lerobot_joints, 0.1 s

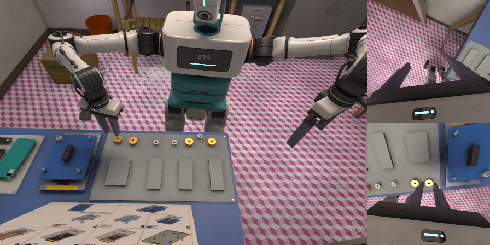R joints 103 70 -90 116 99 -99 55, 391 -326 100, 0 -1 -100, -15 -99 1, 32. L joints 146 62 -125 102 -63 102 -110, 398 354 217, 0 0 -100, 58 -81 0, 128. Torso joints 390. Base. Camera 797 -23 743, -60 -4 -80, -10 99 3
{"right_j1.pos": 103.2, "right_j2.pos": 69.6, "right_j3.pos": -90.1, "right_j4.pos": 115.6, "right_j5.pos": 99.0, "right_j6.pos": -99.3, "right_j7.pos": 55.4, "right_grip.pos": 25, "left_j1.pos": 145.9, "left_j2.pos": 61.8, "left_j3.pos": -124.5, "left_j4.pos": 101.8, "left_j5.pos": -63.1, "left_j6.pos": 101.6, "left_j7.pos": -109.6, "left_grip.pos": 100, "t1.pos": 389.5, "forward.pos": 0.0, "left.pos": 0.0, "turn_left.pos": 0.0}

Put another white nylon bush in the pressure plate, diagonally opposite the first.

{"right_j1.pos": 102.9, "right_j2.pos": 63.4, "right_j3.pos": -90.2, "right_j4.pos": 119.3, "right_j5.pos": 100.5, "right_j6.pos": -97.0, "right_j7.pos": 65.3, "right_grip.pos": 25, "left_j1.pos": 145.9, "left_j2.pos": 61.9, "left_j3.pos": -124.6, "left_j4.pos": 101.9, "left_j5.pos": -63.2, "left_j6.pos": 101.4, "left_j7.pos": -109.6, "left_grip.pos": 100, "t1.pos": 390.5, "forward.pos": 0.0, "left.pos": 0.0, "turn_left.pos": 0.0}
